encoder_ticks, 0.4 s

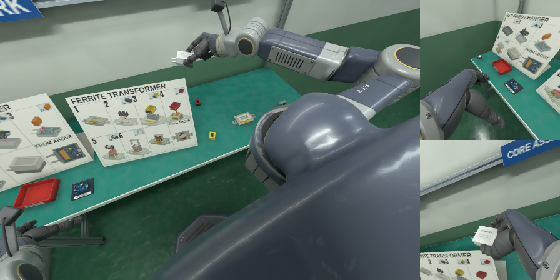R joints 93 97 -86 107 86 -29 81, 531 -345 341, 53 64 -56, 77 -64 0, 26, tips 17 18 124, 16 73 125, 6 45 63, -10 43 56, -22 42 51. L joints 2 -5 -3 143 -15 -92 59, 383 233 172, 43 -30 -85, -58 -82 0, 96, tips 15 12 123, 21 -106 124, 4 -106 125, -13 -107 122, -28 -104 102. Torso joints 582. Base. Head -42 57. Camera 82 -46 630, 41 -37 -84, -67 -74 0
3106,3152,1072,3269,3024,1716,2974,26,17,18,124,16,73,125,6,45,63,-10,43,56,-22,42,51,2074,1988,2015,3676,1873,996,2718,96,15,12,123,21,-106,124,4,-106,125,-13,-107,122,-28,-104,102,582,0,0,2048,1571,2695

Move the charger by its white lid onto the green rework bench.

3107,3151,1072,3268,3027,1716,2971,10,19,47,116,19,44,116,6,45,63,-10,44,55,-22,42,51,2073,1988,2013,3676,1870,995,2720,96,15,12,123,21,-106,124,4,-106,125,-13,-107,122,-28,-104,102,582,11,73,1947,1572,2695
